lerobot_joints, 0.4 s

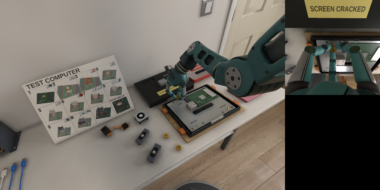R joints -30 20 65 40 -78 96, 407 272 63, -1 0 -100, 31 -95 0, 14, tips 0 -13 152, 14 8 152, -15 8 152. Torso joints 829. Base. Camera -113 183 559, 65 36 -67, 37 -92 -13
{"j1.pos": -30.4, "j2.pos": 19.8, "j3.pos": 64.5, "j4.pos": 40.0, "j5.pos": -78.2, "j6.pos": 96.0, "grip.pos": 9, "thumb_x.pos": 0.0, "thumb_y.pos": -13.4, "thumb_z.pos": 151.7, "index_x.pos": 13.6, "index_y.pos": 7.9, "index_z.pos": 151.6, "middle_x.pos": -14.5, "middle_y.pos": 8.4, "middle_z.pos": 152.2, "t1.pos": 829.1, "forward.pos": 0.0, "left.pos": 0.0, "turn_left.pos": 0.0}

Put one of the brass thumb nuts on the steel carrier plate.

{"j1.pos": -30.1, "j2.pos": 20.5, "j3.pos": 61.9, "j4.pos": 40.1, "j5.pos": -76.8, "j6.pos": 94.5, "grip.pos": 0, "thumb_x.pos": 0.0, "thumb_y.pos": 6.8, "thumb_z.pos": 139.6, "index_x.pos": -14.4, "index_y.pos": -4.1, "index_z.pos": 133.6, "middle_x.pos": 15.5, "middle_y.pos": -7.6, "middle_z.pos": 130.2, "t1.pos": 829.2, "forward.pos": -0.2, "left.pos": 0.0, "turn_left.pos": 0.0}
